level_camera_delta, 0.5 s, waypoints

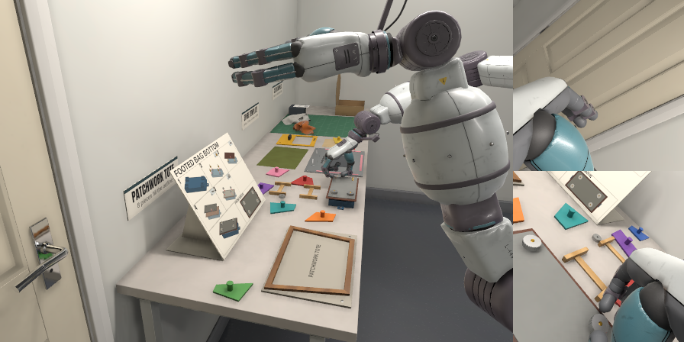R 326 585 1423, 0 100 0, -99 0 -11, 14, tips 24 34 133, 26 82 136, 9 54 92. L 19 48 671, -73 9 68, 66 -19 73, 119, tips 21 14 152, 30 -130 154, 6 -130 154. Base. Camera 636, 0 36 93, 100 1 0

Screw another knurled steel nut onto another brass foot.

R498500498500433499499t500499500i500500500m500500500 L500500500t500500500i500500500m500500500 B500500500
